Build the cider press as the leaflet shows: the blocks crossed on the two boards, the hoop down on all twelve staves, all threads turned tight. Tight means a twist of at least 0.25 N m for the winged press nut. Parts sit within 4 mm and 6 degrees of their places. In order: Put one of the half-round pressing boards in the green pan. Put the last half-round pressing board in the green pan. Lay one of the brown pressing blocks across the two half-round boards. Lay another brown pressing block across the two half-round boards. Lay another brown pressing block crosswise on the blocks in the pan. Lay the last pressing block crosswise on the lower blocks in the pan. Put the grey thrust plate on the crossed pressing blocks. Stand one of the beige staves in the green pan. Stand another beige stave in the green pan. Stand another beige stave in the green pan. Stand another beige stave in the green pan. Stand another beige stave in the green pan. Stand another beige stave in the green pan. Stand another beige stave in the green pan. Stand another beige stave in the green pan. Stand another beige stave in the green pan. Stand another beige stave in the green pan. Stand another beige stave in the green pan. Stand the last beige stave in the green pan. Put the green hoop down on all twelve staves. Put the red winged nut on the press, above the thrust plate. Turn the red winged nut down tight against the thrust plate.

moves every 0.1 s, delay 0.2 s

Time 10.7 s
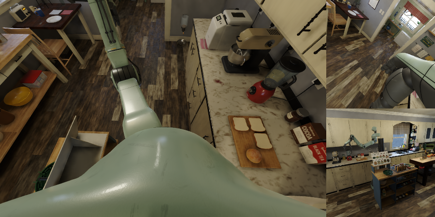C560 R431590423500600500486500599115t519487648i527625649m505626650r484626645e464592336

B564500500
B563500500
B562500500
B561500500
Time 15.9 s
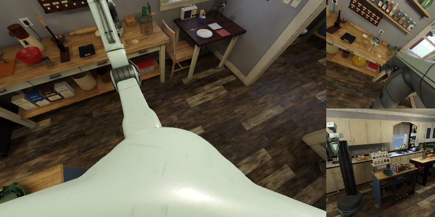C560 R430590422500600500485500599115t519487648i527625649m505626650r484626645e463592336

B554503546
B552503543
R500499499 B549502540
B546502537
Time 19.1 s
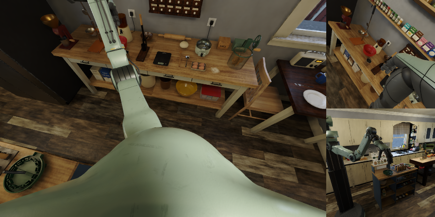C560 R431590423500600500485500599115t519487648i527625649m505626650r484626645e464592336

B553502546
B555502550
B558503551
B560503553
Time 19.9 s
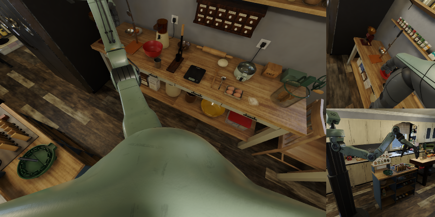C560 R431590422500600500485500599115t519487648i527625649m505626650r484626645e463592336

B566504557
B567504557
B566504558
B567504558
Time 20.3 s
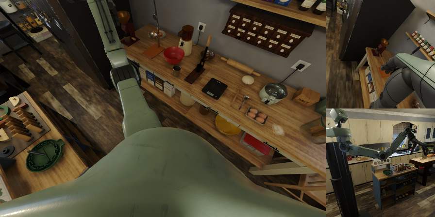C560 R431590422500600500485500599115t519487648i527625649m505626650r484626645e463592336

B567504557
B567504557
B566504557
B565504555
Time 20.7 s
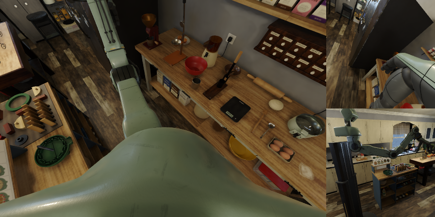C560 R430590422500600500485500599115t519487648i527625649m505626650r484626645e463592336

B564503554
B563503553
B561503553
B560503552
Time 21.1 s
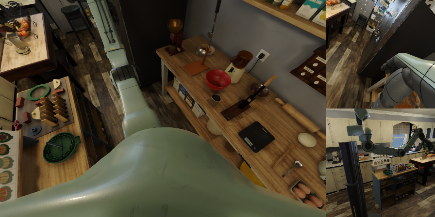C560 R430590422500600500485500599115t519487648i527625649m505626650r484626645e463592336

B558503549
B556503548
B554503546
B551502543
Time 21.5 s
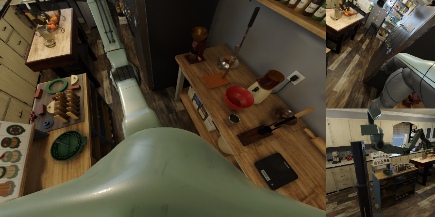C560 R431590422500600500485500599115t519487648i527625649m505626650r484626645e463592336

B549502540
R501499499 B546502538
B543502536
B540501533
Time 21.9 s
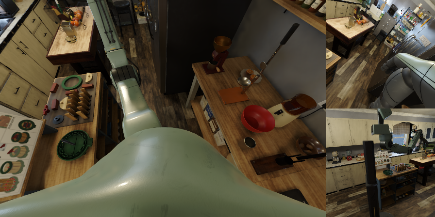C560 R431590422500600500486500599115t519487648i527625649m505626650r484626645e463592336

B537501530
B533501527
B530501525
R501499499 B526501521
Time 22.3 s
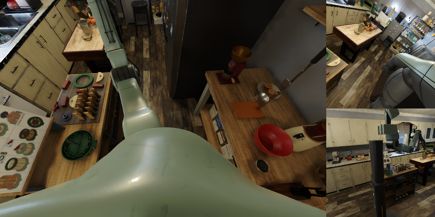C560 R431590422500600500486500599115t519487648i527625649m505626650r484626645e464592336

B523501518
R502500499 B519500514
B515500511
B512500510
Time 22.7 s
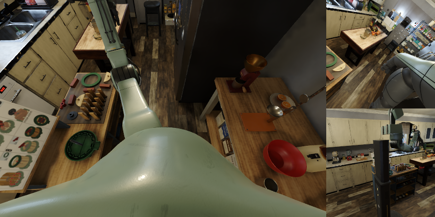C560 R431590422500600500485500599115t519487648i527625649m505626650r484626645e464592336

R500498499 B508500508
hold
hold
hold
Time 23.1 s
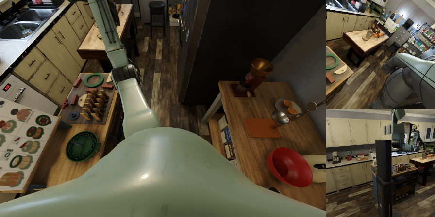C560 R431590422500600500485500599115t519487648i527625649m505626650r484626645e464592336

hold
hold
hold
hold
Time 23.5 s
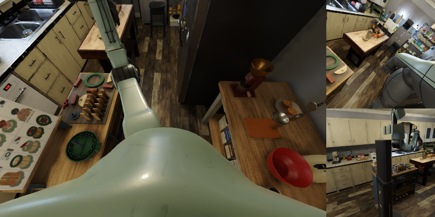C560 R431589423500600500485500599115t519487648i527625649m505626650r484626645e464592337

hold
hold
hold
hold
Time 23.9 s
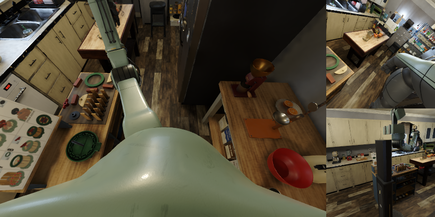C560 R431590423500600500485500599115t519487648i527625649m505626650r484626645e464592336

B501500500
B505500500
B511500500
B517500499
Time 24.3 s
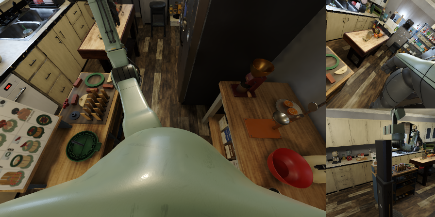C560 R431590423500600500485500599115t519487648i527625649m505626650r484626645e464592336

B521500498
B526500498
B531500498
B536500498
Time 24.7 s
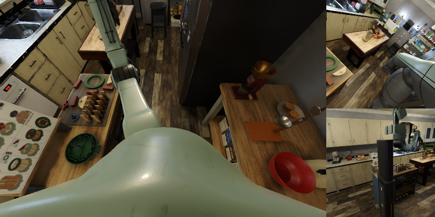C560 R431590423500600500485500599115t519487648i527625649m505626650r484626645e464592336

B541500498
B545500498
B548500499
B552500499
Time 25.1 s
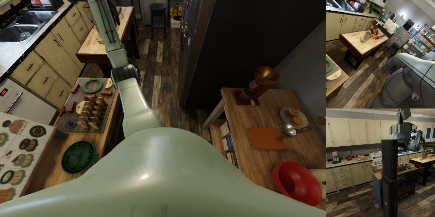C560 R431589423500600500485500599115t519487648i527625649m505626650r484626645e464592337

B555500499
B558499499
B560500500
B562500502
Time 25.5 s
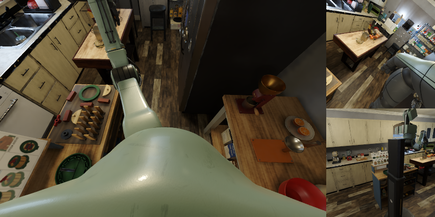C560 R431590423500600500485500599115t519487648i527625649m505626650r484626645e464592336

B564500500
B565500499
B565500500
B565500500
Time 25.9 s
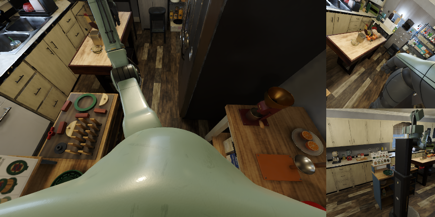C560 R431590423500600500486500599115t519487648i527625649m505626650r484626645e464592336

B566500501
B565500501
B564500500
B563500500
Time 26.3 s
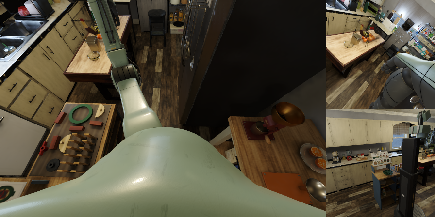C560 R431590423500600500485500599115t519487648i527625649m505626650r484626645e464592336

B560500500
B558500500
B555500500
B552500501
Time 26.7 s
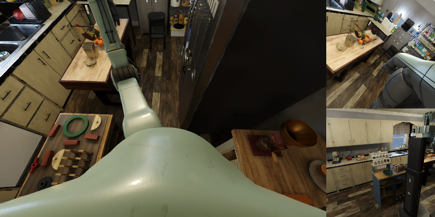C560 R431590423500600500485500599115t519487648i527625649m505626650r484626645e464592336

B549500501
B545500500
B540500500
B536500500
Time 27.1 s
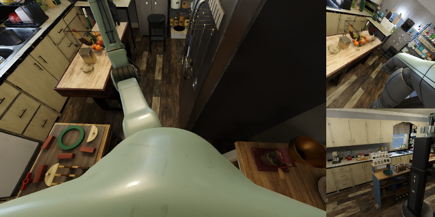C560 R431590423500600500485500599115t519487648i527625649m505626650r484626645e464592336

B532500500
B527500500
B522500500
B517500500
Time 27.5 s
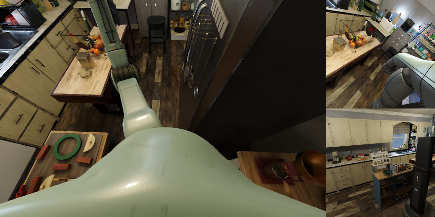C560 R431590423500600500485500599115t519487648i527625649m505626650r484626645e464592336

B511500500
B505500501
B502500502
B501500506
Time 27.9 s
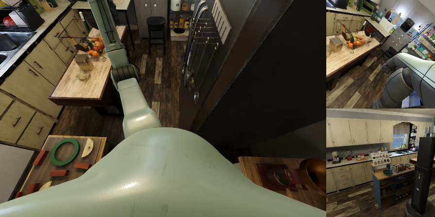C560 R431590422500600500485500599115t519487648i527625649m505626650r484626645e464592335

B501500511
B502500516
B503500520
R499500500 B503500525
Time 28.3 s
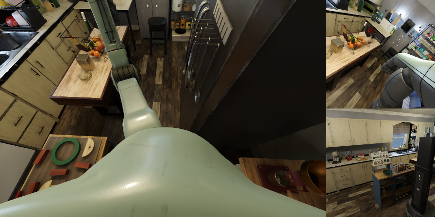C560 R431589423500600500485500599115t519487648i527625649m505626650r484626645e464592336

R499500499 B503500529
B504500534
B506500538
R499500500 B506500542
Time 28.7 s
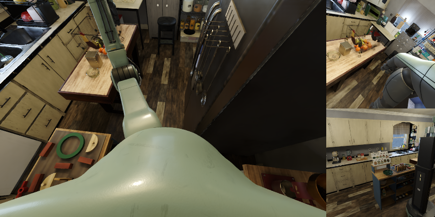C560 R431590422500600500485500599115t519487648i527625649m505626650r484626645e464592336

B506500546
R499500500 B507500550
B508500553
B508500556
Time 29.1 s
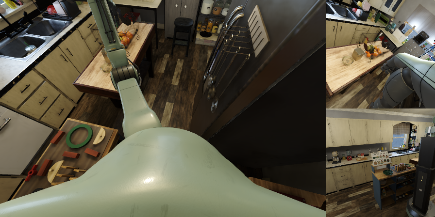C560 R431590422500600500485500599115t519487648i527625649m505626650r484626645e463592336

B508500560
B509500562
B509500564
R499500500 B509500566
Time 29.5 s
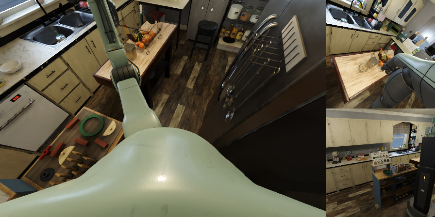C560 R431590422500600500485500599115t519487648i527625649m505626650r484626645e463592336

B510500569
B510500570
B510500570
B510500570
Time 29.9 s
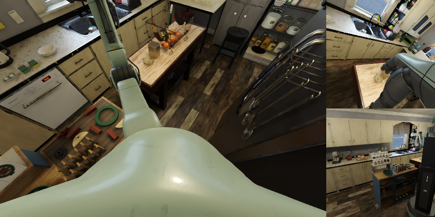C560 R430590422500600500485500599115t519487648i527625649m505626650r484626645e463592336

B510501571
B510501571
B510501570
B510501569
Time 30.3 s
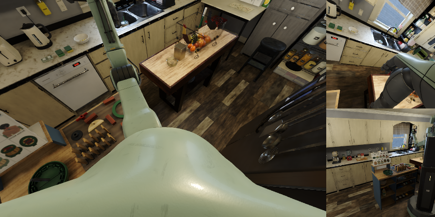C560 R430590422500600500486500599115t519487648i527625649m505626650r484626645e463592336

B510501568
B509501565
B509500563
B509500561
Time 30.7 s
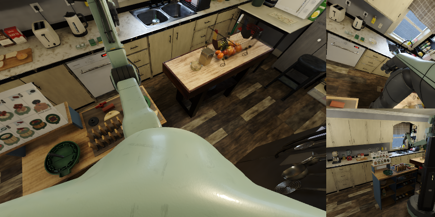C560 R430590422500600500485500599115t519487648i527625649m505626650r484626645e463592336

B508500559
B508500556
B508500553
B507500549
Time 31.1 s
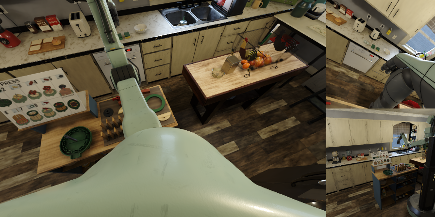C560 R430590422500600500485500599115t519487648i527625649m505626650r484626645e463592336

R501500500 B506500545
B506500541
R502499499 B506500537
B505500533
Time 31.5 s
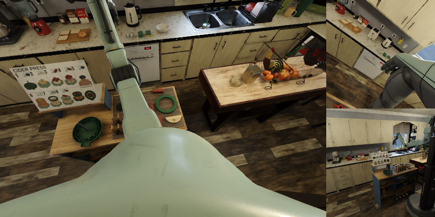C560 R430590422500600500486500599115t519487648i527625649m505626650r484626645e464592336

B504500529
B503500523
R501500500 B502500518
R502500500 B502500513
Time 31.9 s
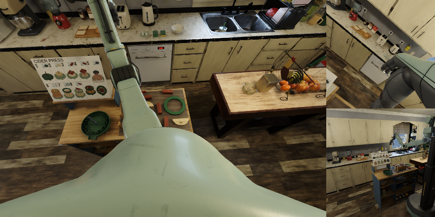C560 R431590422500600500485500599115t519487648i527625649m505626650r484626645e464592336

B502500508
B501500504
hold
R500499500
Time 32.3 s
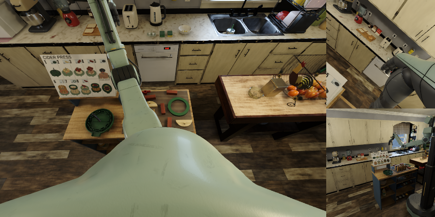C560 R431590423500600500485500599115t519487648i527625649m505626650r484626645e464592336

hold
hold
hold
hold
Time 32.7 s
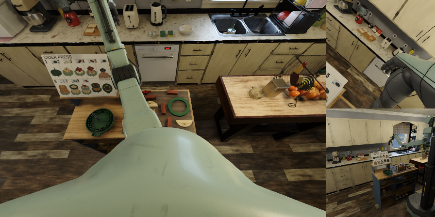C560 R431590423500600500485500599115t519487648i527625649m505626650r484626645e464592336

R500504500e500504500
R500511500e500511500
R500516500e500516500
R500514500e500515500
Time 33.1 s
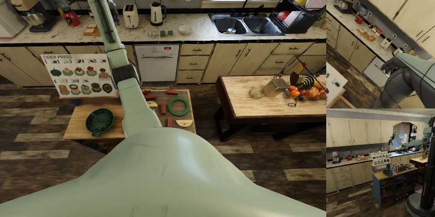C560 R431590423500600500485500599115t519487648i527625649m505626650r484626645e464592336

R500507500
hold
hold
hold
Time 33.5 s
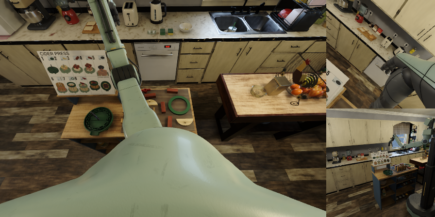C560 R431590423500600500485500599115t519487648i527625649m505626650r484626645e464592336

hold
hold
hold
Ri501500500m501500500r500482501
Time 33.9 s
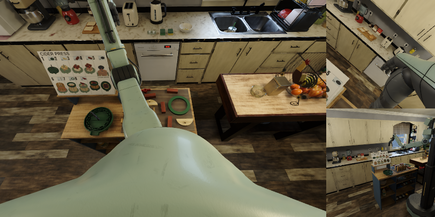C560 R431590423500600500485500599115t519487648i527625649m505626650r484626645e464592336

Ri503500500m502500500r500449490
Rm503500500r502426457
Rr503442438
Rr503474446
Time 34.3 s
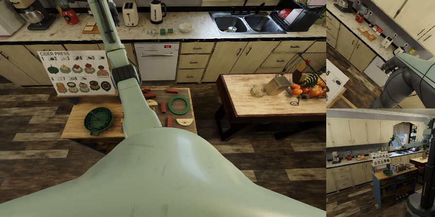C560 R431590423500600500485500599115t519487648i528625649m506626650r484605646e464592336

hold
hold
R505512496500496500500t500501500i501496501m500499500r500500498
R511525493500492500500t500504501i500493501m500495500
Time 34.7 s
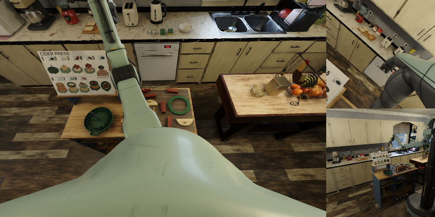C560 R431590423500600500486500599115t520487647i530625649m508626650r487548582e464592336

R516538491500489500500t500507501i500490501m500492500
R517545490500487500500t500510501i500490500m500490500
R518549489499487500500t500511500i500490499m500489500
R517549488499487500500t500511500i500490500m500489500
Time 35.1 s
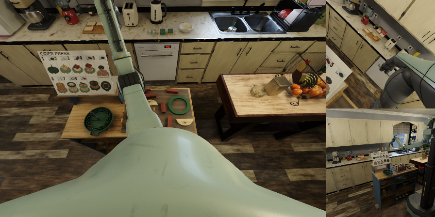C560 R435599420500600501475500597110t520491648i530618650m508621650r487548580e469602334

R517549488499486500500t500511500i500490500m500489500
R517549488499486501500t500511500i500489500m500489500
R517548489500487501500t500511500i500489500m500489500
R518549489500487500500t500511500i500489500m500489500
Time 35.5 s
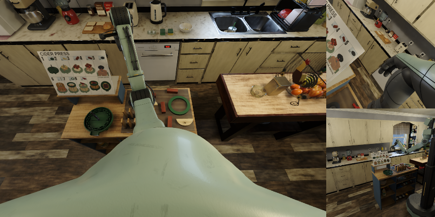C560 R442621415501600500455500590083t520504649i530605650m508608650r487548580e478620327

R517549488499487500500t500510500i500489500m500489500
R517548488499487500500t500510500i500489500m500489500
R517549488500486500500t500509500i500495500m500489500
R517549489500486501500t500509500i500495500m500495500
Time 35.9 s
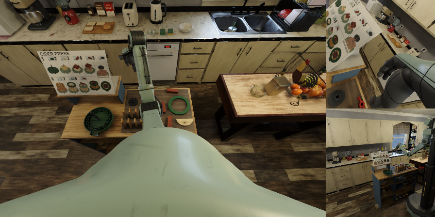C560 R450643410500600500438500579056t520517649i530591650m508594650r487548580e486632319

R517549489500487501500t500503500i500496500m500495500
R517548488500487500500t500503500m500497500
R517548488500487500500t500500499i500499500m500499500
R517548489500487500500t500509499i500496499m500496499r500500498
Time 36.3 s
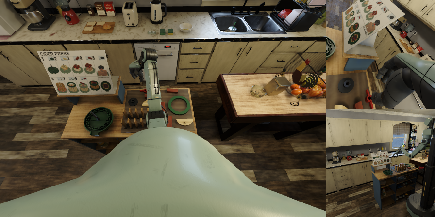C560 R457664405500600500423500564037t520527649i530583650m508585650r487548580e493641311

R517549488499487500500t500501500i501500500m500499500r500500499
R517548489500487500500i500499500
R517548489500487500500t500498500i500502500r500500501
R516546489500487500500i500501500
